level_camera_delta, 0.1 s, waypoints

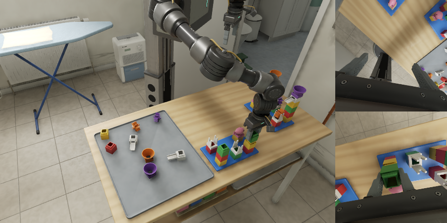R 395 833 740, 0 100 0, -89 0 -45, 37. L 315 542 1139, 0 100 0, -53 0 -85, 110. Base. Camera 953, 0 68 74, 100 -1 0

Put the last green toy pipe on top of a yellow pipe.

R500516499500500500492 L500500500 B500500500
